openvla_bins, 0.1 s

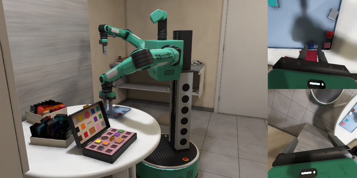R -261 -326 1872, 2 97 25, 24 24 -94, 110. L -176 135 1412, 1 97 25, 82 13 -55, 36. Base. Camera 1258, -1 -97 -25

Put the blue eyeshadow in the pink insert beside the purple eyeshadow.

128 128 128 128 128 128 255 128 128 128 128 128 128 84 128 128 128
